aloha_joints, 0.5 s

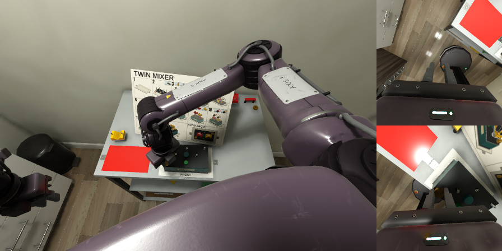R joints 81 22 -106 108 -75 -13 156, 358 -43 79, -1 0 -100, 34 -94 0, 22. L joints 118 76 -124 131 -81 1 -36, 341 302 192, 0 0 -100, 1 -100 0, 24. Torso joints 839. Base. Head -24 57. Camera 118 -27 687, 50 -22 -84, -40 -92 0
[2.059, 1.333, -2.157, 2.291, -1.417, 0.010, -0.636, 0.22, 1.415, 0.379, -1.843, 1.884, -1.301, -0.235, 2.718, 0.20, 0.839, 0.000, 0.000, 0.000, -0.415, 0.994]

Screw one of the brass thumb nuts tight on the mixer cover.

[2.060, 1.333, -2.156, 2.292, -1.418, 0.010, -0.635, 0.22, 1.409, 0.376, -1.847, 1.878, -1.299, -0.243, 2.724, 0.34, 0.839, 0.000, 0.000, 0.000, -0.415, 0.994]
